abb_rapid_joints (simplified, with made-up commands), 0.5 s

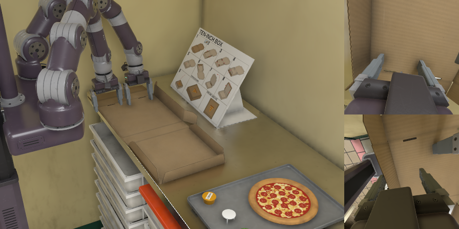R joints -54 48 6 102 -4 20 -33, 313 154 944, 6 5 -100, 100 1 6, 94. L joints 8 41 35 78 24 30 -119, 473 205 907, 1 -20 -98, -100 -2 0, 93. Torso joints 807. Base. Camera -162 -1365 1788, 39 78 -49, 89 -45 0
T_ROB_R: MoveAbsJ [-54.2,48.5,5.6,101.8,-3.8,20.0,-32.6], v10, fine, tool0;
T_ROB_R: g_MoveTo 94.0;
T_ROB_L: MoveAbsJ [8.4,41.0,34.9,78.1,24.1,29.5,-118.7], v10, fine, tool0;
T_ROB_L: g_MoveTo 93.1;
Set_torso [806.6];
Set_base [0.0,0.0,0.0];

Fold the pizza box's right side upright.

T_ROB_R: MoveAbsJ [-49.9,52.2,3.8,95.8,3.4,25.4,-43.1], v60, fine, tool0;
T_ROB_R: g_MoveTo 39.9;
T_ROB_L: MoveAbsJ [8.4,42.0,35.2,77.7,24.4,29.6,-119.4], v20, fine, tool0;
T_ROB_L: g_MoveTo 94.0;
Set_base [-0.1,0.0,0.0];
